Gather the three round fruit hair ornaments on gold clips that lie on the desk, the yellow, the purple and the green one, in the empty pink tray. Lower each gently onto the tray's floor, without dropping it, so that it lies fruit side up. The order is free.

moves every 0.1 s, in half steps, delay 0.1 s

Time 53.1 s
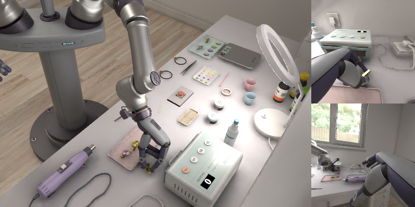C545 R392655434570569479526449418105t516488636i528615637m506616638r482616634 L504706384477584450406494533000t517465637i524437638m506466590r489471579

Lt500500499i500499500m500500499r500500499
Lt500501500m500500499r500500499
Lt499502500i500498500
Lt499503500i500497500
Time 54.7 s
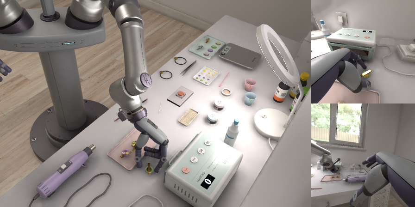C545 R392655434570569479526449418105t516488636i528615637m506616638r482616634 L504706385489582444401493510017t516478637i525424638m506464599r489469588

L496500501498466500500t501497500
L496502501498466500500
L496502499498466500500
L496502499498472500500
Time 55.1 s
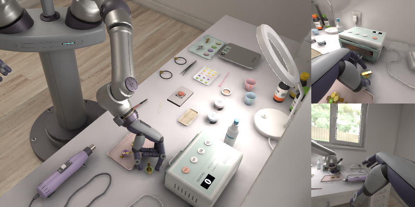C545 R392655434570569479526449418105t516488636i528615637m505616638r482616634 L503706385503581442401493484015t517475637i525424638m506464599r489469588

L496502499498478500500
L498502500500486500500
L498500500500494500500
L500500500
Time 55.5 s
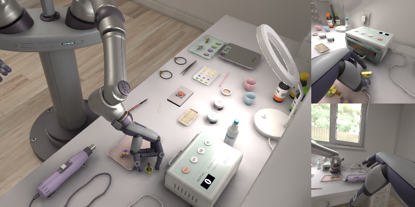C545 R392655434570569479526449418105t516488636i528615637m506616638r482616634 L503706385510581442404492473014t517475637i525424638m506464599r489469588

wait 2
L498502499i500502499
L497502497t500497500i500505499m500501497r500500498
Lm500502495r500501495
Lm500502495
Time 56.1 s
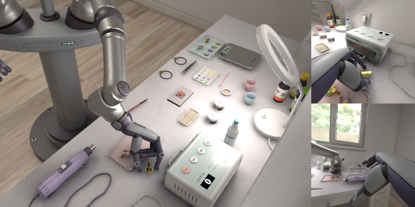C545 R392655434570569479526449418105t516488636i528615637m506616638r482616634 L503706384510581442404492473011t517473637i524427638m506464597r489470587

Lt500498500i500502500m500502495r500501495
Lt500497500i500502500m500501496r500501495
Li500502500m500501496
Lt499497500i500502500
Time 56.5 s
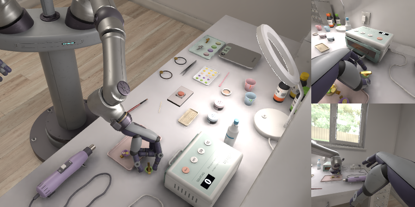C545 R392655434570569479526449418105t516488636i528615637m506616638r482616634 L503706384509581442404492473006t518471637i524430637m505467590r489471580

Lt499497499i500502499r500500499
Lt499497499i500503499
Lt499497499i500502500
Lt499498500
hold
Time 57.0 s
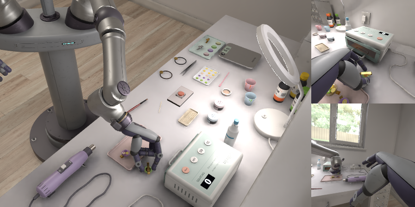C545 R392655434570569479526449418105t516488636i528615637m506616638r482616634 L503706384510581442404492473002t518468636i524433637m505467589r489471579

Li500501500
Lt499498500i500502500
hold
Lt499497500
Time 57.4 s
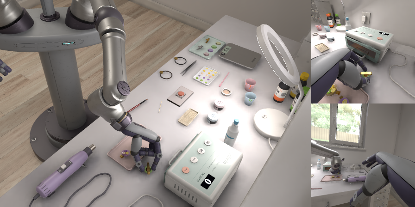C545 R392655434570569479526449418105t516488636i528615637m506616638r482616634 L503706384510581442404492473001t518468637i524434637m506467589r489471579

Li500502499
Lt499495499i500504499
L502502501500506500500t499494499m500500498r500500498
L505502503500514500500i500503499
L508502506502524500500t500495499i500504499m500500498
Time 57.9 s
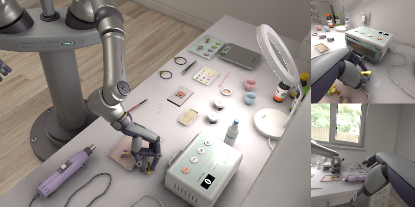C545 R392655434570569479526449418105t516488636i528615637m505616638r482616634 L503706384508581442403492477000t518465636i524436637m505467588r489471578

L510502508501532498500t500494498i500506498m500501497r500500497
L511502510502536500500t499493498i499507498m500501496r500500496
L510502508502536500500i499506498m500501495r500500495
L510502508502536500500t499495499i499504499m500500496r500501496
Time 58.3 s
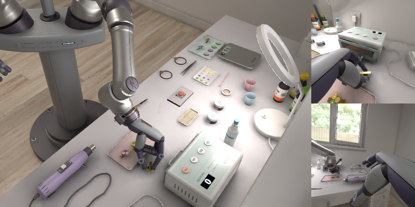C545 R392655434570569480526449418105t516488636i528615637m506616638r482616634 L504706386494581442400493500000t518462636i523439636m506468584r489471574

L510502508502536500500t499499500i500501500m500500497
L510502506502528500500t499500500i500499500m500499500r500501500
L507502504502518500500t498501500m500500502r500500502
L504502501502510500500t498504500i500495501m500499506r500499506
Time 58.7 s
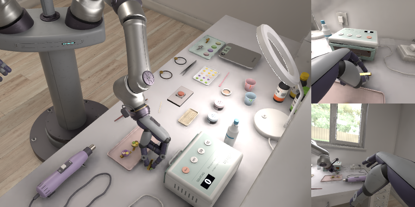C545 R392655434570569479526449418105t516488636i528615637m505616638r482616634 L506706387482582446403493522000t519462636i523439636m505467581r489472572

Lt498509501i501490502m500498510r500499510
Lt498512501i501486502m500497510r500499513
L500502500t498510501i501488501m500497510r500498510
Lt499507500i501494500m500498508r500498506
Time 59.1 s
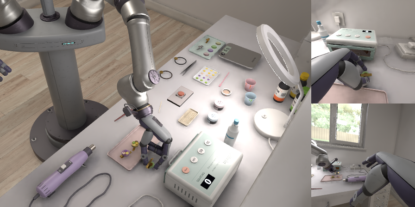C545 R392655434570569479526449418105t516488636i528615637m506616638r482616634 L506706387480582447403493525008t517471636i524427638m506465592r489471584

Lt499505501
Lt499504501
hold
L500492500
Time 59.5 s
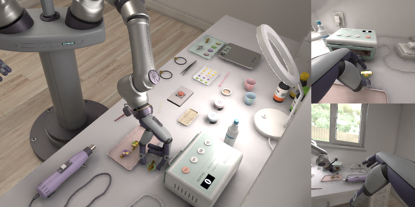C545 R392655434570569479526449418105t516488636i528615637m505616638r482616634 L506706387480582447403493525016t517476637i525423638m506464599r489469588

L500484502500498502500t499498500i500502500
L503478503t500495499m500500499
L504480507501496504500t501491498i500506499m500501496r500501497
L507484513501494506500t500494500i499503500m500499500r500500501
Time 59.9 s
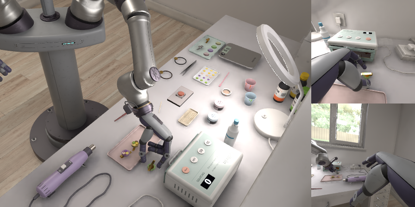C545 R392655434570569479526449418105t516488636i528615637m505616638r482616634 L506703388480582447403492524012t516473637i525425638m506464598r489469588

L512488516503492505500i500503500m500500501r500500501
L513494520504492507500t500498501i500503501
L511502520504492507500t500496500i500504500m500500501
L512504518504492507500t500495500i500504500
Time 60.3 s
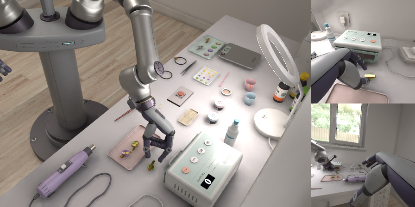C545 R392655434570569479526449418105t516488636i528615637m506616638r482616634 L509701392479583448403486518004t517468637i524430638m505464598r489470588

L510506514503492505500t500495500i500505500
L507504511t500495500i500504500
L501502504500498502500t500495500i500505500
Lt500494500i500505500
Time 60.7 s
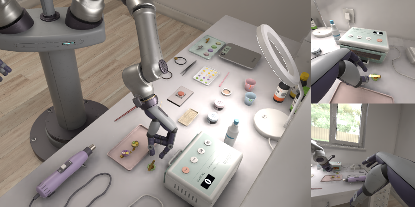C545 R392655434570569479526449418105t516488636i528615637m506616638r482616634 L510702394479583448402483513000t517463637i524435638m505463599r489470588

Lt499494499i499505500
Lt499493499i499505500
L500502500500502500500t499493499i500505500
L501506498500504500500
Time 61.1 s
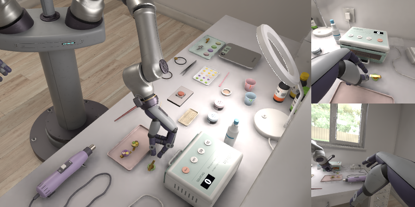C545 R392655434570569479526449418105t516488636i528615637m506616638r482616634 L510702394479583448402483513000t518458637i523442638m505463599r489470588

L501510496500504500500t499495498i500504498m500501498r500500499
L499512496t499494498i500505498m500502495r500501496
L500510498r500502495
L501510498m500502495r500501495
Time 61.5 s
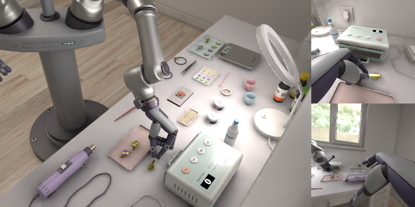C545 R392655434570569479526449418105t516488636i528615637m505616638r482616634 L510704394477583449403483515000t518457637i523444638m505463598r489470585

L501510498m500502495r500501496
L500510500m500502495r500500496
L500510500m500502495
L500510500m500502495r500500498
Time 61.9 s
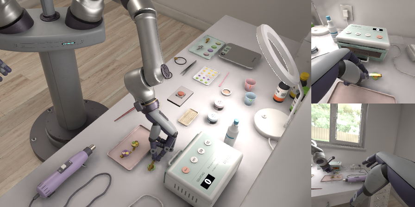C545 R392655434570569479526449418105t516488636i528615637m505616638r482616634 L510706394477583448403483515000t518456637i523444638m505463596r489471580

L500500500m500502495
Lm500502495
hold
Lm500502496
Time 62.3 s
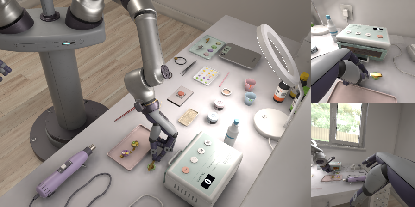C545 R392655434570569479526449418105t516488636i528615637m505616638r482616634 L510706394477583448403483515000t518456637i523444638m506465592r489471579

Lm500502496
Lm500502496
L498500500
L496500499i500503499
L493500497502500500500t499496498
L492500494
L494500491
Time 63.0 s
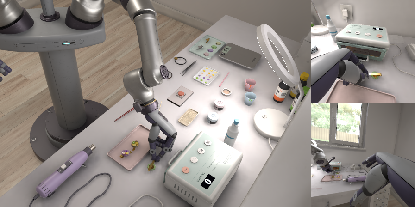C545 R392655434570569479526449418105t516488636i528615637m505616638r482616634 L509706393478583449403483515000t518456637i523444638m505466591r489471579

L496500491
L496498491
L496498493
L497498495
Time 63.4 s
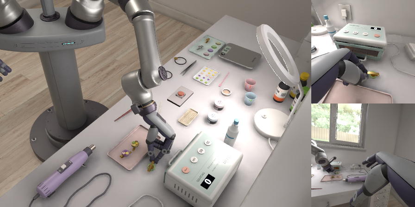C545 R392655434570569479526449418105t516488636i528615637m505616638r482616634 L508706391478583449403483515000t518456636i523444638m505466591r489471579

L499494494
L499490494
L497488495
L495488495t499495499i500504499
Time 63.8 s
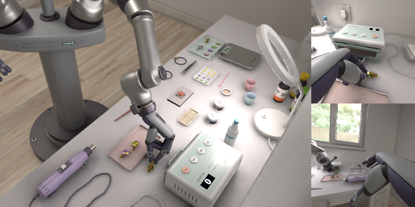C545 R392655434570569479526449418105t516488636i528615637m506616638r482616634 L508705390478583449403483515000t518456636i523444638m506466591r489471579

L496488493t499491498i499508497m500501496r500500499
L496486491t500489497i499510496m500502495r500500496
L496488491t500488496i499511495r500501495
L496492493i499510496m500501495r500501495
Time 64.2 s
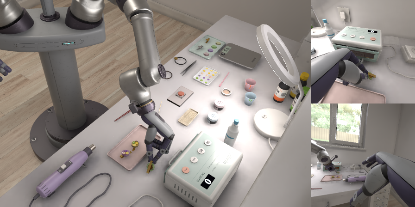C545 R392655434570569479526449418105t516488636i528615637m505616638r482616634 L507702388478583449403483515000t517456637i523445638m506466590r489471576

Lm500501495r500500496
Lr500500497
Lm500501495
hold
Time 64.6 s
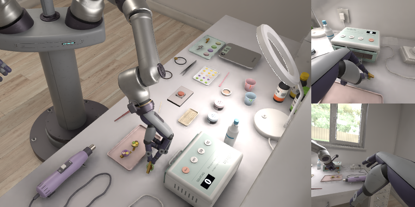C545 R392655434570569479526449418105t516488636i528615637m505616638r482616634 L506701388478583449403483515000t517455637i523445638m505466588r489472571

Lm500501495r500500499
L499496496m500501495
L498492492498500500500t500491497i499508496m500501495
L496492491t500497499i500502499m500501495
L495492489r500499503
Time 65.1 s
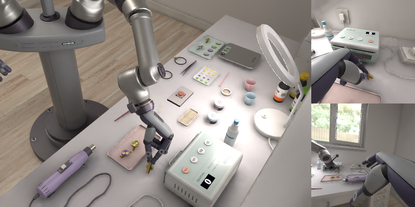C545 R392655434570569479526449418105t516488636i528615637m506616638r482616634 L506700386477583449403483515000t517455637i523444638m505466586r489472570

L495492489t500494498i500506498m500501499r500499505
L495494489t500489496i499510496m500501498r500500503
L495496489m500501496r500500499
L496496491t501489497i499511496m500501495r500500497
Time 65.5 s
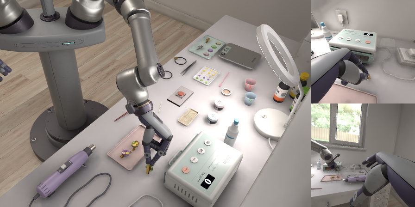C545 R392655434570569479526449418105t516488636i528615637m505616638r482616634 L505699384477583449403483515000t517455636i523445638m505467585r489471574

Li499510496m500501495r500500497
L498500499m500501495
Li499510496m500501495r500501499
Lt501489496m500501495
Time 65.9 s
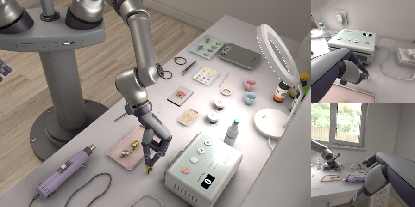C545 R392655434570569479526449418105t516488636i528615637m505616638r482616634 L504698383477583449403483515000t516455637i523445638m506467583r489472571

hold
L499500496t501495498i500505498m500501495r500500499
L496498491t500497499i500503499m500501499r500499501
L493498487m500500502r500499504
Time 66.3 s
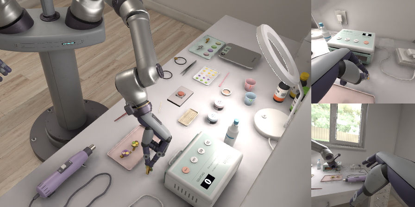C545 R392655434570569479526449418105t516488636i528615637m505616638r482616634 L504698382477583449403483515000t516455637i523444638m506467583r489472571

L493498487t500497499i500503499m500500503r500499505
L495498487m500500504r500500505
L493500487500498502500
L493502487t500493498i499506498m500499504r500500503
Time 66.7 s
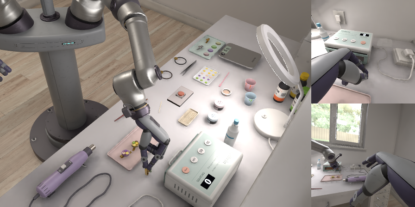C545 R392655434570569479526449418105t516488636i528615637m505616638r482616634 L502698380477583449403482514000t517456637i523444638m505468585r489471576

L492502485500500500500t500489496i499510496m500500501r500500499
L494504485t501489496m500500498r500500496
L492504485m500501496r500501495
L493504487t501489497i499510496m500501496r500500495
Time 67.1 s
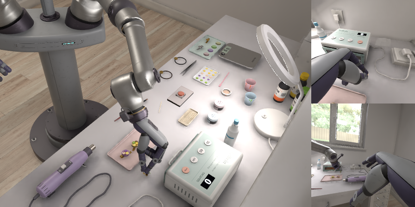C545 R392655434570569479526449418105t516488636i528615637m506616638r482616634 L501699377477583449403482514000t516455636i523445638m505467583r489472574

L496502491r500500497
L498500499498500499500t501496498i500504498m500501500r500500501
L499494506495498497500t500510500i501489501m500500507r500499509
L501494512493496497500t500523501i502477501m500500510r500497512
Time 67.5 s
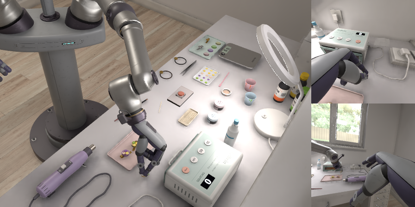C545 R392655434570569479526449418105t516488636i528615637m505616638r482616634 L500698376478582447402483514000t517456636i523443638m505468584r489472574

L501496514491498498500t499524501i502476500m500496513r500498510
L500500516493498496500t499516500r500499508
L500500516493498496500m500497506r500500506
L499502515491496498500i500498500
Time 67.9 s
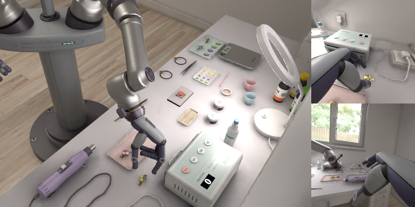C545 R392655433570569479526449418105t516488636i528615637m505616638r482616634 L500698379481579442402487513021t516479637i525419638m505464597r489470587

L502502516491496498500
L500504516493498496500
L500502516493498496500
L498502511
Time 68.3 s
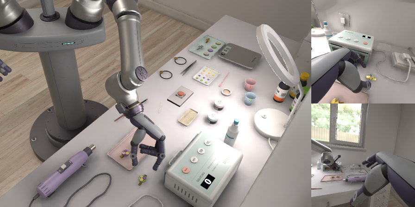C545 R392655434570569480526449418105t516488636i528615637m506616638r482616634 L501698382485576437401490512022t516480637i525418638m506464599r489470588

hold
hold
L497514486500500500500
L496528472500502498500t501497500i500503500
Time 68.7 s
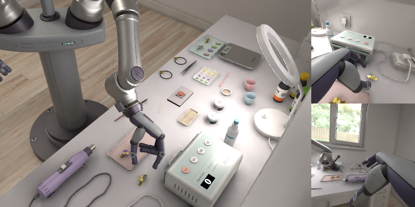C545 R392655434570569479526449418105t516488636i528615637m505616638r482616634 L501699382485575436401490512022t516480637i525418638m506464599r489470588

L495534470t501494499i500505499m500500499r500500499
L496528476t500497500i500502500m500499500r500499500
L496522482i500502500
L497514488t500496499i500505499m500501498r500500498
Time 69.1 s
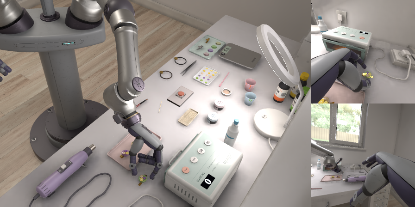C545 R392655434570569479526449418105t516488636i528615637m505616638r482616634 L499706376485576436401491513017t517476637i525422638m505463598r489469588

L499508494t500499500i500501500m500501500r500501500
Lt500496499i500503499m500501499r500501499
Lt500500501i500499501m500499501r500500501
Lt500498500i500502500
Lt500494499i499506499m500501496r500501496
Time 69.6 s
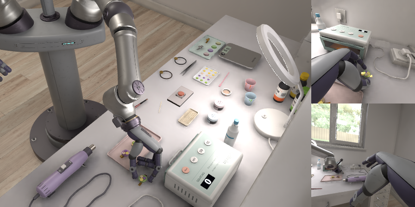C545 R392655434570569479526449418105t516488636i528615637m505616638r482616634 L499707376485576436401491513013t517473637i525425638m505464598r489470588

L500500498t500490498i499510498m500502495r500502495
L499502496i499509498m500502495r500501495
L499502496i500505499m500502495r500501495
Lt501496499i500503499m500502495r500501495
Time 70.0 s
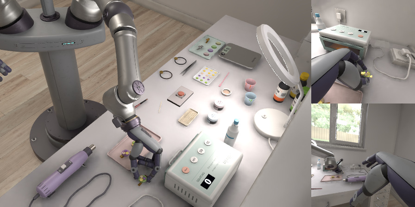C545 R392655434570569479526449418105t516488636i528615637m506616638r482616634 L499707375485575436401491513003t517468636i524431637m506466593r489471582

Lt501497500i500502500m500502495r500501495
Lt500499500i500501500m500501495r500501495
L500498500i500502500r500500496
L499488502t500498500i500504499m500500497
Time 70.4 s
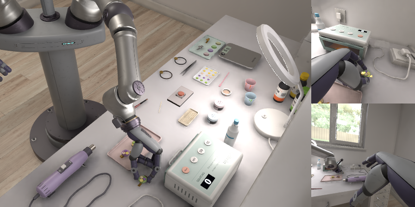C545 R392655434570569479526449418105t516488636i528615637m506616638r482616634 L499707375485575436401491513003t517468636i524430638m506468586r489472576

L499474506t500498500i500503499m500500499r500499500
L500462525500496500500i500503499m500500501
L499458548500492500500t501496499
L499464572500488500500i500504499
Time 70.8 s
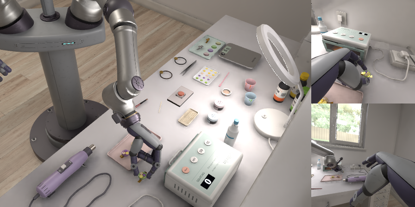C545 R392655434570569480526449418105t516488636i528615637m505616638r482616634 L499700379486575436401491511003t516469636i524431637m505468585r489471575

L499478593500484502500t501495499i500505499m500500499r500500499
L497490601500482502500t501494499i500506499m500500497r500500497
L500500605502480500500t501493498i500507498m500500496r500500496
L500510597502482500500t501492499i499508498m500500496
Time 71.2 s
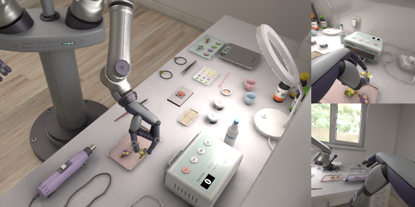C545 R392655434570569480526449418105t516488636i528615637m506616638r482616634 L499696399494575434400491499002t517468636i524431638m505468584r489471573

L498516587502484500500t501492498m500500496
L499524564502488500500t501491498i499509497r500501499
L501524539502492500500t502491498i499510497
L500518518
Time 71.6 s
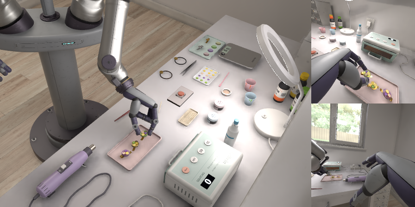C545 R392655434570569480526449418105t516488636i528615637m506616638r482616634 L500699415501575434401491489001t516467636i524431638m505468579r489472571

hold
hold
hold
L502502500
L502506501
